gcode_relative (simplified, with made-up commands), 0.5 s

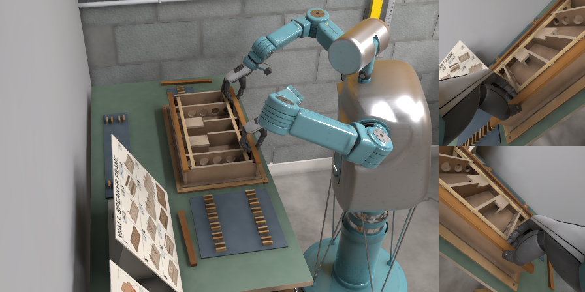R 537 -255 82, 3 2 -100, 95 30 4, 13, tips 14 32 124, 21 60 125, 4 61 125. L 441 48 80, 3 0 -100, -95 -30 -3, 13, tips 15 -33 124, 22 -61 125, 4 -61 124. Base. Camera 385 1507 1197, 9 -79 -61, -99 -12 1

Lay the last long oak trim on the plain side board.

T1 G91 G1 X0.2 Y0.5 Z1.4 A0.0 B0.0 C0.0 S0.0
T1 M100 (thumb) -0.1 -2.7 1.5
T1 M100 (index) -0.1 1.8 1.1
T1 M100 (middle) -0.2 1.8 0.9
T2 G91 G1 X0.3 Y-0.3 Z1.3 A-0.1 B-0.1 C0.0 S0.0
T2 M100 (thumb) -0.4 1.1 0.5
T2 M100 (middle) 0.2 -0.9 0.7
